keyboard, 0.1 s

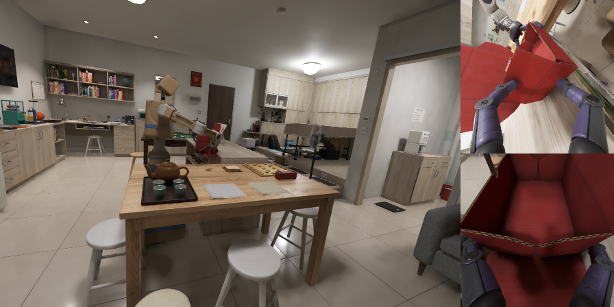R -176 364 1834, -30 57 76, 93 1 36, 126, tips 0 -88 136, 0 86 138. L -308 279 2065, 54 45 -71, -60 80 5, 66, tips 0 42 146, 0 -41 146. Base. Camera 386, 2 19 98, 100 -9 0

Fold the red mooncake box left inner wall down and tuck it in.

R> index 0 -1 1 L> d6 s4 i3 e3 l1
